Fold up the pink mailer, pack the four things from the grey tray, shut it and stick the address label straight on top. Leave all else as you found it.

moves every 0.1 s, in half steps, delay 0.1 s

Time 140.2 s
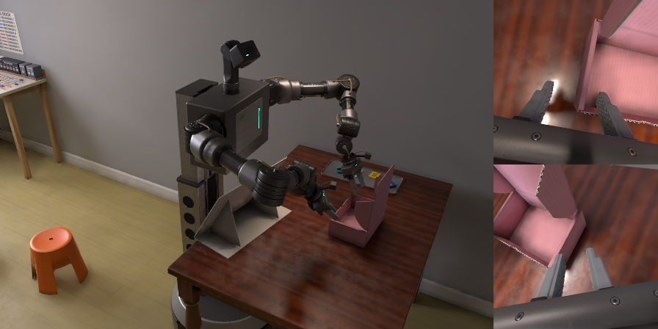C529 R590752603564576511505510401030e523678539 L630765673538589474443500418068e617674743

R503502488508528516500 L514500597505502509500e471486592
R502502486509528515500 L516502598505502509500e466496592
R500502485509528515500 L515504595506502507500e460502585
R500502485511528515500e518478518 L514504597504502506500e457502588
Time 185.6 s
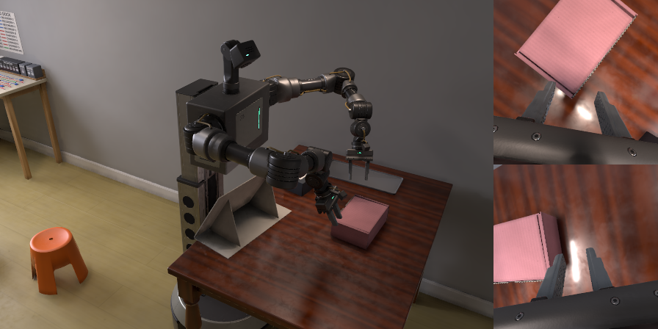C529 R590753596542591497450521416030e532669548 L625749667498591458401504512056e614670754

hold
L500500500500500500500
hold
R500500500500498500500 L498498506499498502474
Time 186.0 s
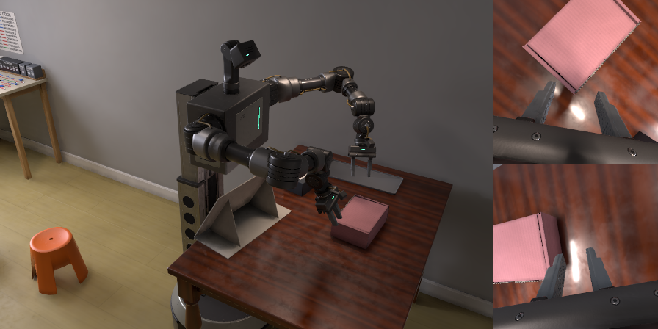C529 R590753596542591497450521416030e532669548 L627747668497591458400500506056e614669756

R505500504498484499500 L493488543493490506500e478496554
R511500509496470500500 L487476583487482510500
R512498512496466500500 L483472603486478514500
R512496514496464500500 L484470606484478513500
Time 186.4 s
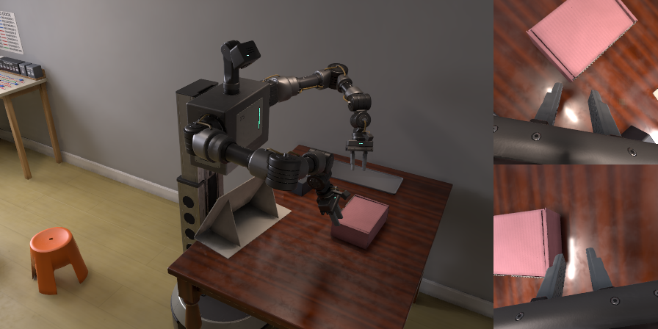C529 R592754596542591502463519409030e532670548 L625744680497588452400495497031e609668767

R513498510496464500500 L483472603484478513500
R514500508496464500500 L482474601485478515500
R512500507496464500500 L480474600485478515500
R511498509496464498500 L473478597485478515500
